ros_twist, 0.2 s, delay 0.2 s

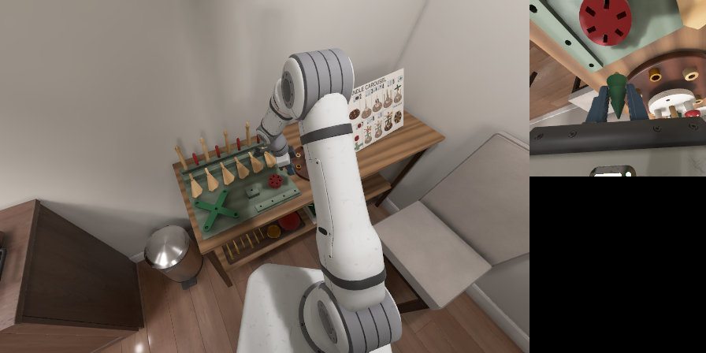R 562 115 105, 5 -42 -90, 99 14 -1, 24. Camera -2 159 776, 61 7 -79, 12 -99 0

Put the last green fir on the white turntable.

twist: {linear: {x: 0.185, y: -0.138, z: 0.011}, angular: {x: -0.04, y: 0.00, z: 0.76}}
gripper: {position: 0.020}
